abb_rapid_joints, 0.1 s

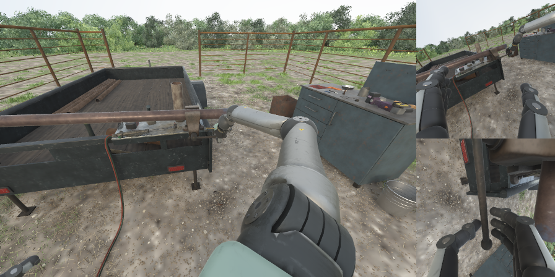R joints 26 88 -33 75 -45 -20 117, 527 -808 965, 47 -48 -74, 48 -56 67, 16, tips 0 -17 145, 23 17 147, 0 17 147, -23 17 147. L joints 25 42 -14 127 -48 5 137, 509 34 1156, 35 -93 -7, -89 -31 -34, 126, tips 0 76 145, 23 -74 147, 0 -74 147, -23 -74 147. Torso joints 730. Camera 104 -76 1479, 47 -70 -54, -83 -56 0
T_ROB_R: MoveAbsJ [26.3,88.4,-32.9,74.8,-45.1,-20.1,117.4], vmax, fine, tool0;
T_ROB_R: g_MoveTo 16.3;
T_ROB_R: Set_thumb [0.0,-17.4,144.8];
T_ROB_R: Set_index [23.0,16.7,146.6];
T_ROB_R: Set_middle [0.0,16.7,146.6];
T_ROB_R: Set_ring [-23.0,16.7,146.6];
T_ROB_L: MoveAbsJ [24.6,42.2,-13.5,127.5,-48.2,4.9,137.2], vmax, fine, tool0;
T_ROB_L: g_MoveTo 126.1;
T_ROB_L: Set_thumb [0.0,75.8,144.9];
T_ROB_L: Set_index [23.0,-74.1,146.5];
T_ROB_L: Set_middle [0.0,-74.1,146.5];
T_ROB_L: Set_ring [-23.0,-74.1,146.5];
Set_torso [730.4];

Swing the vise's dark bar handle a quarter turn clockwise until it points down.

T_ROB_R: MoveAbsJ [24.5,89.5,-34.1,75.2,-42.0,-17.6,119.5], vmax, fine, tool0;
T_ROB_R: g_MoveTo 11.5;
T_ROB_R: Set_thumb [0.0,-18.4,144.8];
T_ROB_R: Set_index [23.0,11.7,146.7];
T_ROB_R: Set_middle [0.0,11.7,146.7];
T_ROB_R: Set_ring [-23.0,11.7,146.7];
